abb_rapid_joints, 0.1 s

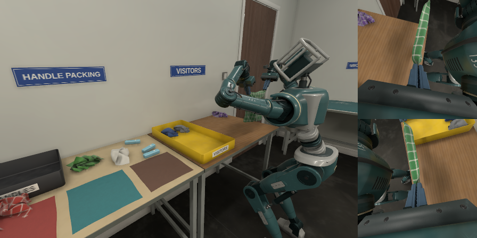R joints 103 54 -53 120 -49 92 -8, 294 -122 1126, 0 54 -84, 100 0 0, 2. L joints 115 58 -68 121 -44 85 -14, 291 120 1119, 0 -55 -83, -100 1 0, 2. Torso joints 287. Base. Camera -278 1157 1287, 75 -58 -30, -62 -79 -2
T_ROB_R: MoveAbsJ [103.4,53.6,-52.7,119.8,-48.9,92.3,-7.7], vmax, fine, tool0;
T_ROB_R: g_MoveTo 1.8;
T_ROB_L: MoveAbsJ [114.7,58.2,-67.8,121.3,-44.3,84.8,-13.9], vmax, fine, tool0;
T_ROB_L: g_MoveTo 2.1;
Set_torso [287.0];
Set_base [0.0,0.0,0.0];

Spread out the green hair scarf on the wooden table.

T_ROB_R: g_MoveTo 5.1;
T_ROB_L: g_MoveTo 4.7;
